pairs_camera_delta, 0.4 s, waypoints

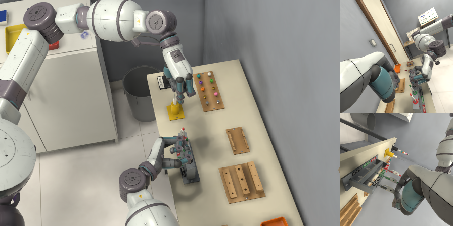R 68 120 1506, 96 -10 27, -25 -78 57, 0, tips 24 46 133, 28 67 135, 9 55 81. L 37 -48 1474, 12 82 56, -49 -44 75, 0, tips 30 -55 100, 26 -60 154, 8 -54 93. Base. Camera 2241, -3 -59 -81

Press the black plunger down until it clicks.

R: position x=+0 y=+1 z=+2 thumb thumb_x=+1 thumb_y=+3 thumb_z=-2 index index_x=+1 index_y=-4 index_z=-2 middle middle_x=+0 middle_y=+0 middle_z=+0 | L: thumb thumb_x=+0 thumb_y=+0 thumb_z=+0 index index_x=+0 index_y=+1 index_z=-1 middle middle_x=+0 middle_y=+0 middle_z=+0 | base forward=+0 left=+0 turn_left=+0.0
